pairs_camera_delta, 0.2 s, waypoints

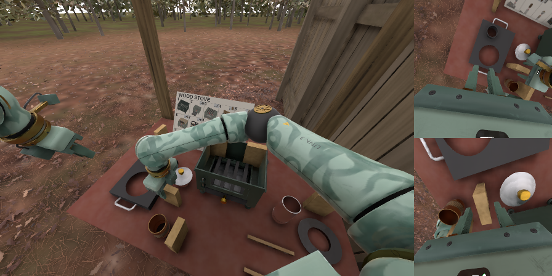R -143 184 506, 0 73 68, 38 -63 67, 50. L -354 44 401, 7 45 89, 98 13 -15, 22. Base. Head -17 43. Camera 599, 0 -73 -68

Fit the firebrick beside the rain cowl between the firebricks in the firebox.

R: position x=+0 y=+0 z=+0 rotation rx=+0.0 ry=+0.0 rz=+0.1 grip=-35 | L: position x=+1 y=+0 z=+1 rotation rx=+0.0 ry=-0.5 rz=-0.2 | base forward=+0 left=+0 turn_left=+0.1 | head pan=+0.1 tilt=+0.2
